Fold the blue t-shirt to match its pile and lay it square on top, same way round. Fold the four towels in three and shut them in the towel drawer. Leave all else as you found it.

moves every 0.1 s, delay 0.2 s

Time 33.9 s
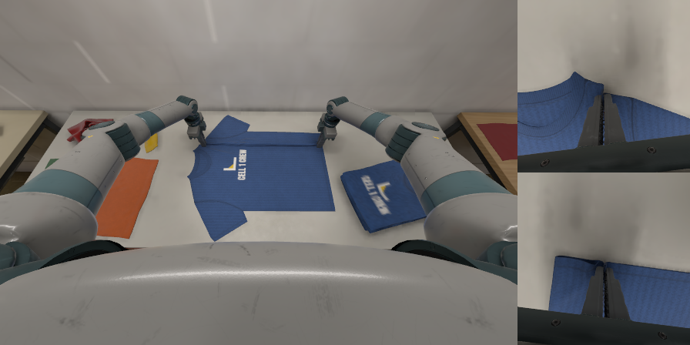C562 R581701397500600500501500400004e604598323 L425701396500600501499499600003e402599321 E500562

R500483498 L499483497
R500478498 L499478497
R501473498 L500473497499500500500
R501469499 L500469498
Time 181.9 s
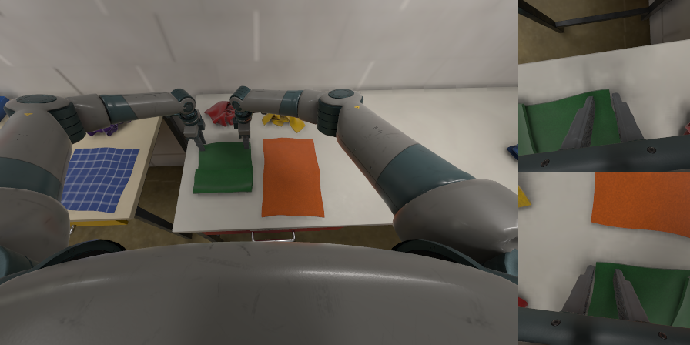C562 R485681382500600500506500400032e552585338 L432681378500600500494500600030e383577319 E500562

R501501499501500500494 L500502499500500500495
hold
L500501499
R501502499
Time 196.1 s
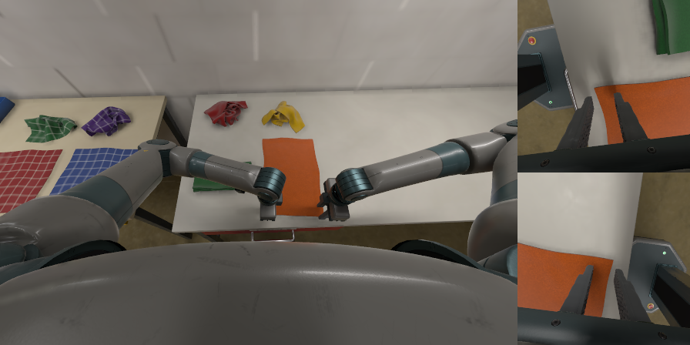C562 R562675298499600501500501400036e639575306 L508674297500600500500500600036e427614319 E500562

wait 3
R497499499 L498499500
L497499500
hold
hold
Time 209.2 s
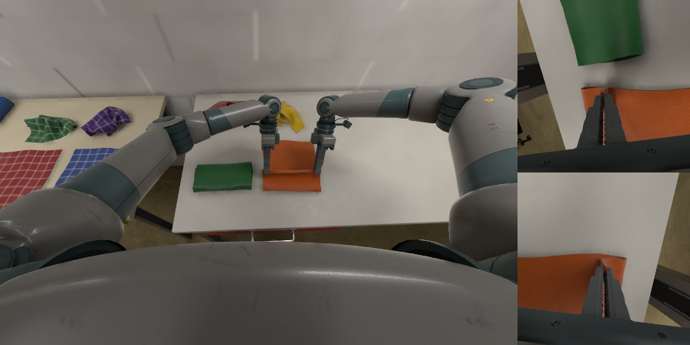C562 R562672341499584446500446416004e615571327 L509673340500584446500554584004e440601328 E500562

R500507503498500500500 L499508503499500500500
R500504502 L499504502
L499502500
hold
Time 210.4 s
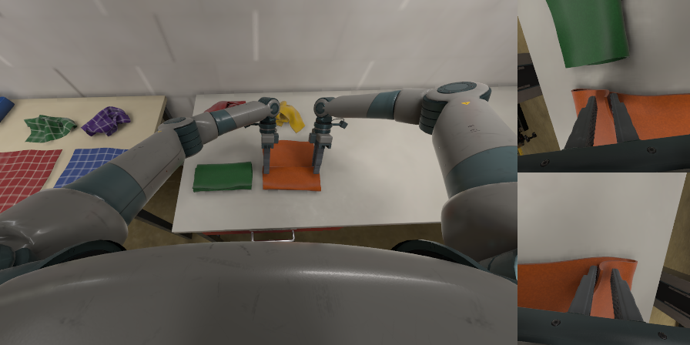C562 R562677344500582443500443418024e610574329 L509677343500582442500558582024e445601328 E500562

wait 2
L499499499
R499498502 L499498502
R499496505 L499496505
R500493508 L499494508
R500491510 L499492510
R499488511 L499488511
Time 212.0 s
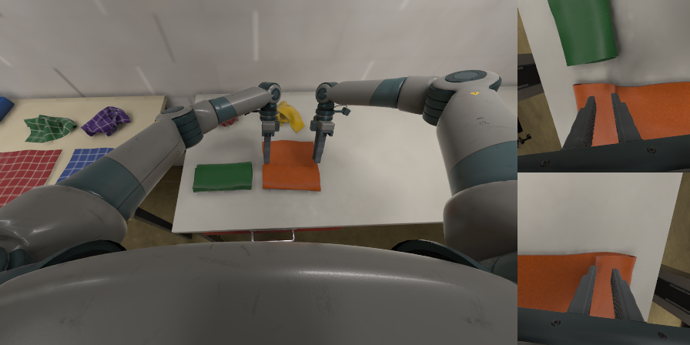C562 R562667353500585447499447415027e609569331 L509668353500585448500552585027e447595331 E500562

R499497530519500500503 L500496529519500500504
R499498531520499499500 L500497530519500499500
R499500533520499499500 L499499533519500499503
R499503537520500500500e502493500 L499503537519501499500
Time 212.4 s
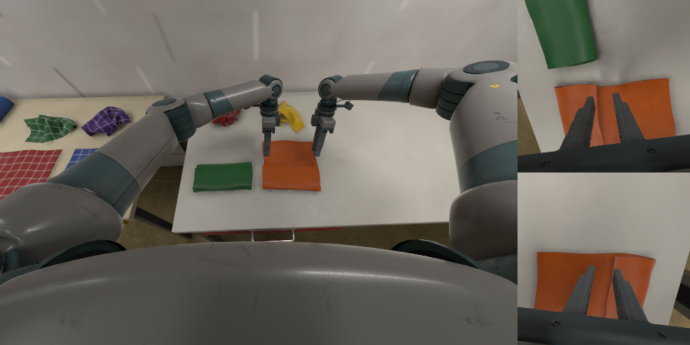C562 R562667363500594465500465406032e613564330 L509666362499594466499534594031e442591333 E500562

R499507538519500500504 L499507539519501500500
R500509536517500500500 L500510536517500500500
R499510531514500500500 L500510530514500500500
R499508522510500500500 L499508522510500499500
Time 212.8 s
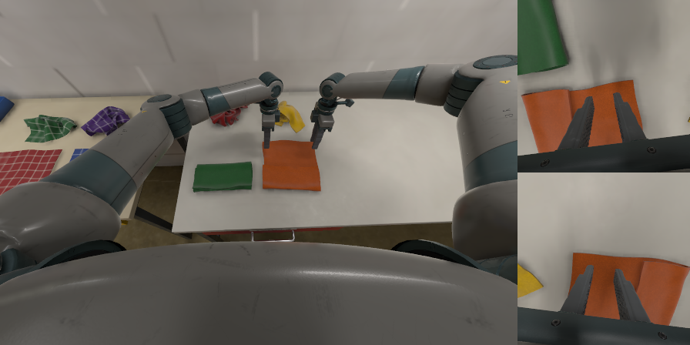C562 R562668375500599487500487401036e614561330 L508668375499599487500513599034e440588334 E500562

R499505514507500500500 L499506514507500499500
R499502507 L499503507
L499501502502500500500
hold
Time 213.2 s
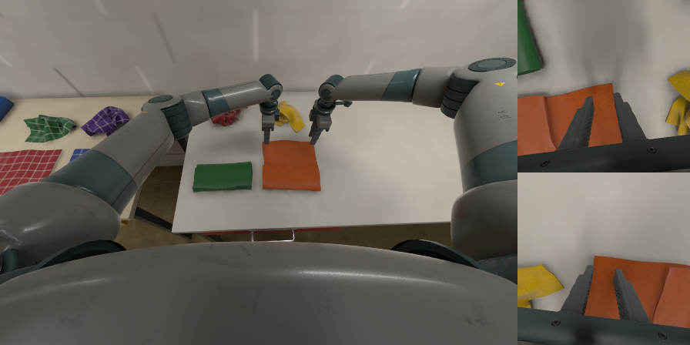C562 R562671383500600498500498400036e614562330 L508671382500600498500502600034e440589334 E500562

hold
R499505499 L499504499
R500510499501500499500 L499510500
R500516499 L499516500501500500500
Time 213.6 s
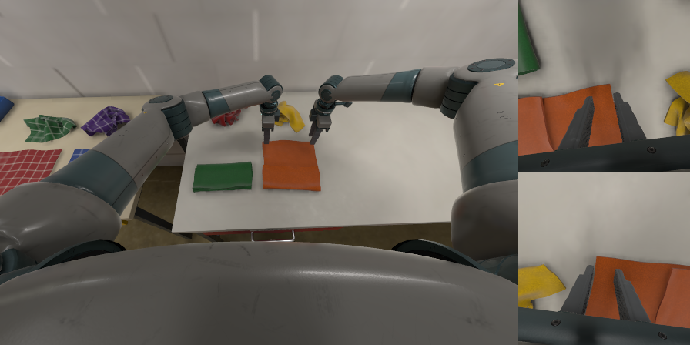C562 R562671384500600499500499400036e614562330 L508671383500600499500501600034e440589334 E500562

R500518500 L500518500
R499516500501500500500 L500515499
R499511499 L499511499
R499505499 L499506499
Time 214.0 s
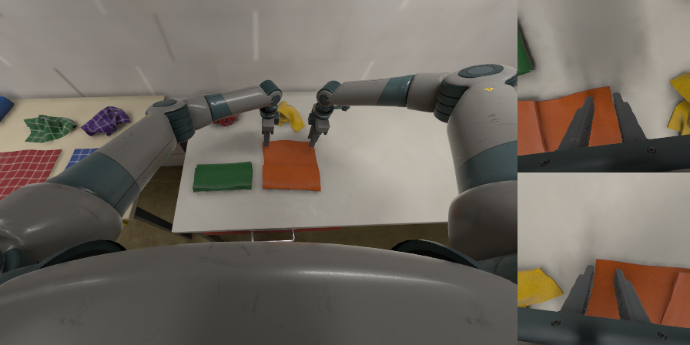C562 R562677384501600500500500400036e612565330 L509677383499600500500500600034e442591333 E500562

hold
hold
hold
hold
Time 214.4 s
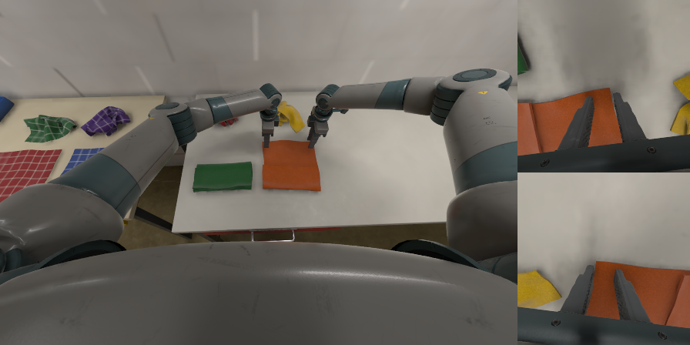C562 R562679384500600501500501400036e612567330 L509679383500600500500500600034e443593332 E500562

R499500499 L499500499
R499501499 L499501499
R499502499 L499503499
R500502499 L499503499
R500503499 L499503498
R500503499 L499503498
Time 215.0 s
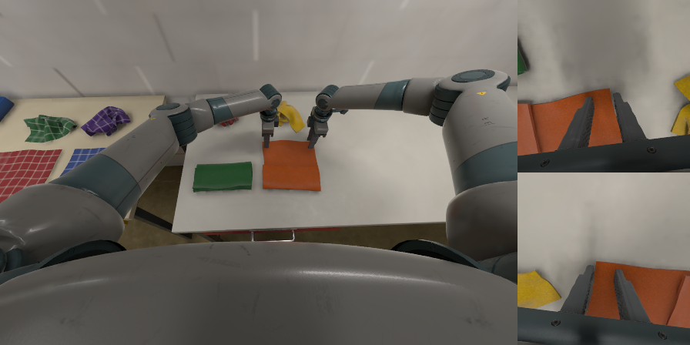C562 R562680384500600501500501400036e612568330 L509680384499600500500500600034e443593332 E500562

R499503499 L499503499
hold
L499502499
hold
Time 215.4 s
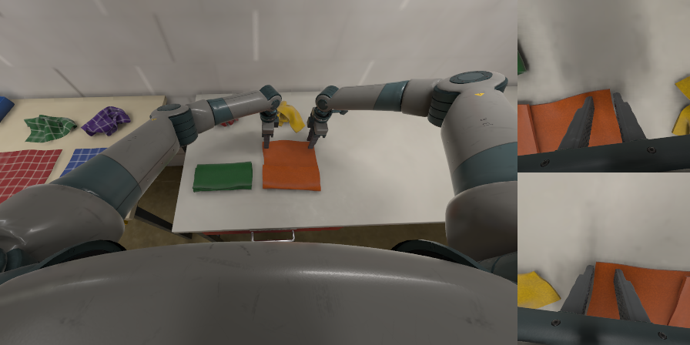C562 R562681384500600501500501400036e611569330 L509681384500600500500500600034e444594332 E500562

hold
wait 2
R499501499501500500494 L499502499501500500497
hold
R500501499
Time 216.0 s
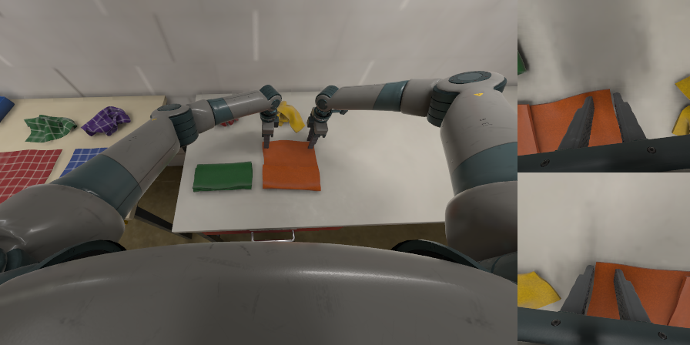C562 R562681384500600500500500400034e611569330 L509681384500600500500500600034e444594332 E500562

R500502499
R500502499500500500496 L499502499500500500494
hold
R500502499500500500496 L499502499500500500496
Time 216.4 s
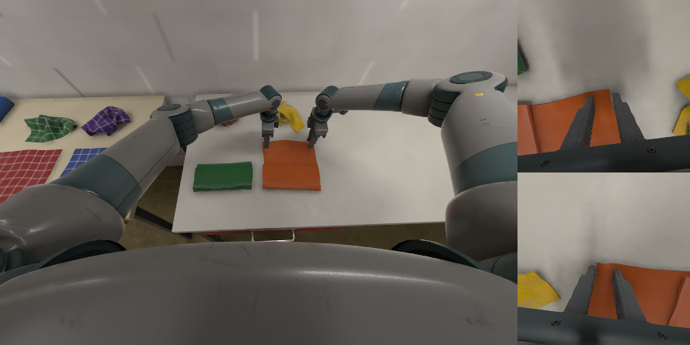C562 R562681384500600501500501400026e612569330 L509681384500600500500500600025e444594332 E500562

hold
R499502499501500499495 L499502500501500500495
hold
R499502500500500500495 L498502500501500500496
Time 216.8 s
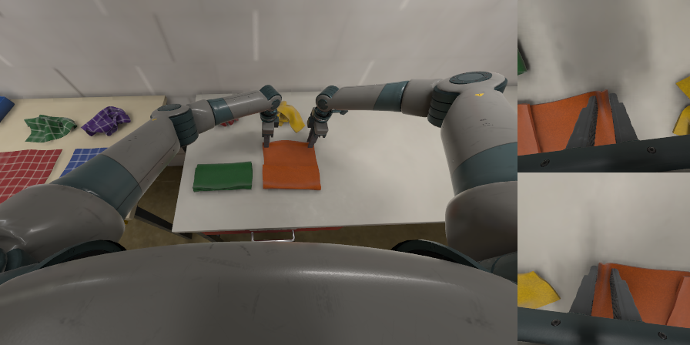C562 R562681384500600500500500400018e612569330 L509681384500600500500500600017e444594332 E500562

R500502500500500500500
R500502500500500500495 L498502500500500500493
L498502500500500500493
hold
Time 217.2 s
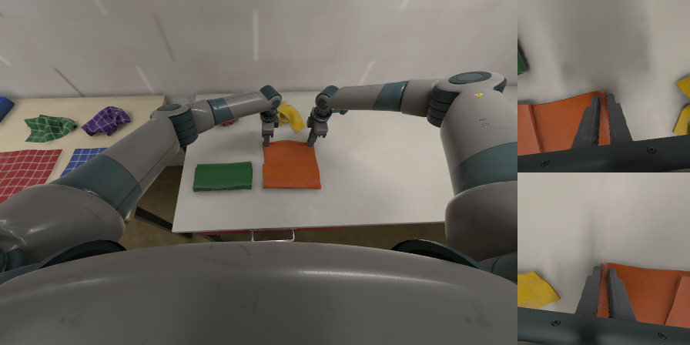C562 R562681385500600500500500400007e611569331 L509681384500600500500500600005e444594332 E500562

hold
hold
R500501499 L499502499501499500490
hold
R500502499
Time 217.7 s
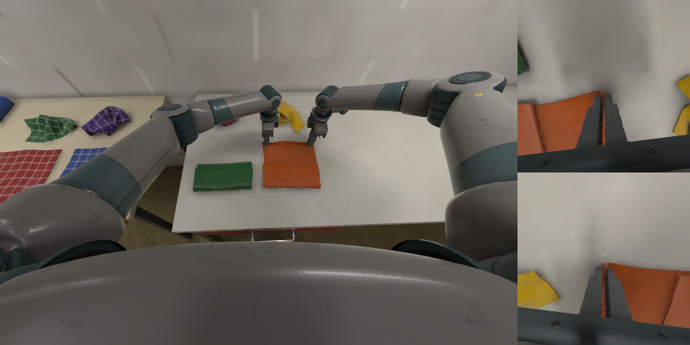C562 R562681385500600500500500400007e611569331 L509681384500600500501500600004e444594332 E500562

hold
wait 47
R500500498501500500500 L498501499
R499498498502500500500 L498499498501500500500
R500495496503501499500 L499495497503500500500
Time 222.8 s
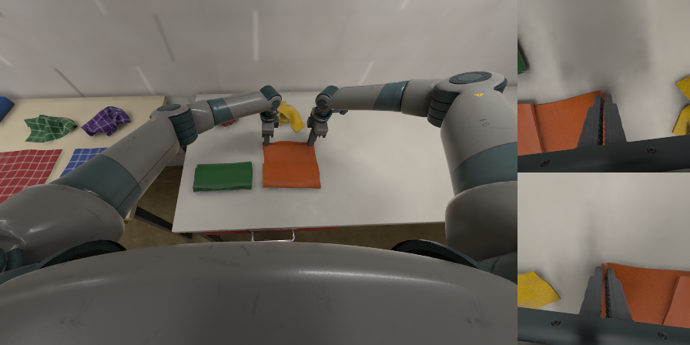C562 R562681384500600500500500400007e611569330 L509681384500600500500500600004e444594332 E500562

R500490494505501499500 L499491495505500500500
R499485491506500500500 L499485492506500499500
R498480489508500500500 L498480489508500499500
R498477486509500500500 L498477486509500499500
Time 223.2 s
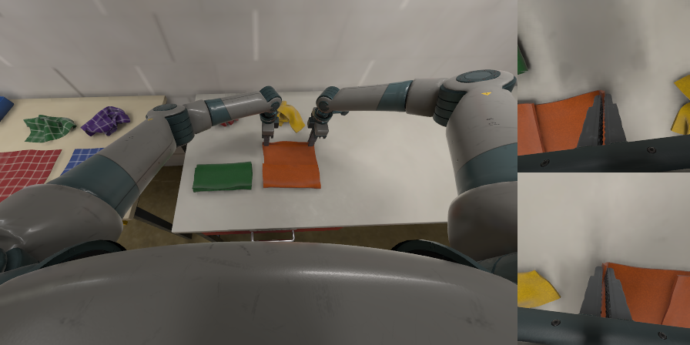C562 R562679383501600504500504400007e613567329 L509679382500600504500496600004e441594331 E500562

R499475482510500500500 L498475483510500500500
R499475478510500500500 L498475480510500500500
R498475475510500500500e519486488 L499476477509500500500
R498478472509500499495 L499478474509500500500
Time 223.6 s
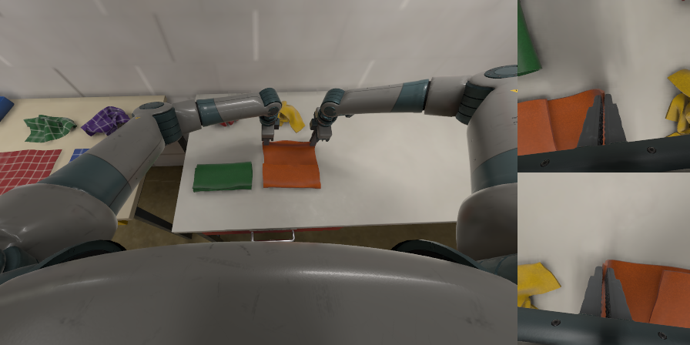C562 R562672378500599515500515401007e621563326 L508671378500599515500485599004e433592332 E500562

R498481470509500499500 L498481472509500500500
R498485468509500500500 L498485470509500500500
R499489467509500500500 L498489468509500500500
R499492466509500500500 L498492467509500500500
